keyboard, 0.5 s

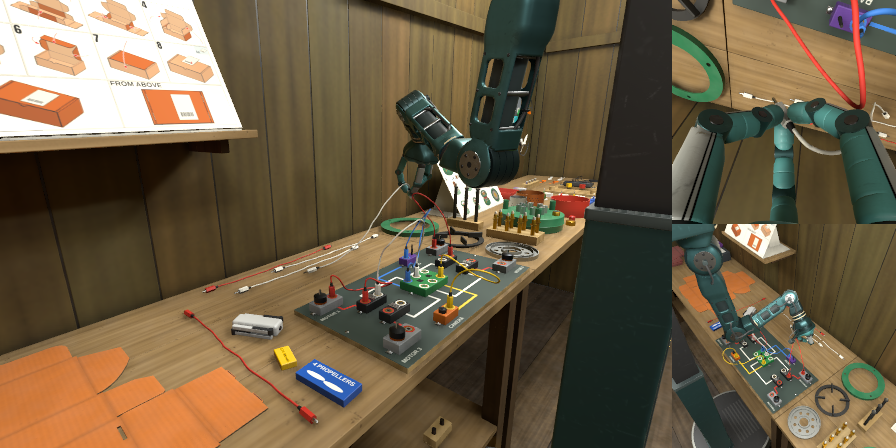R 204 192 1030, -18 94 29, -87 -2 -49, 6, tips 0 -9 149, 11 6 150, -10 6 150. Base. Camera 396, -1 27 96, 100 3 0

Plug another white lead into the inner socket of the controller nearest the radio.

> d56 f3 s79 k7 e9 j12 z26 thumb 0 3 -3 index 2 -3 2 middle -2 -3 2
